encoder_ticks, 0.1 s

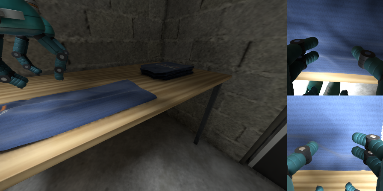R joints 116 -5 -67 53 83 -90 -45, 419 250 132, 6 6 -100, -59 81 1, 50, tips 0 -34 146, 12 33 147, -12 33 146. L joints 81 70 -49 88 -88 100 -18, 523 316 131, -8 -5 -100, 59 -81 0, 49, tips 0 34 146, 12 -33 147, -12 -33 146. Torso joints 435. Base. Head 0 28. Camera 194 0 200, 88 0 -47, 0 -100 0
3367,1990,1281,2653,2994,1024,1541,50,0,-34,146,12,33,147,-12,33,146,2974,2846,1485,3049,1044,3187,1842,49,0,34,146,12,-33,147,-12,-33,146,435,0,0,2048,2049,2367

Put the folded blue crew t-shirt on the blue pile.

3368,1989,1281,2653,2993,1023,1542,50,0,-34,146,12,33,147,-12,33,146,2974,2847,1486,3050,1044,3185,1843,49,0,33,145,12,-32,146,-12,-33,146,435,-3,1,2040,2049,2367
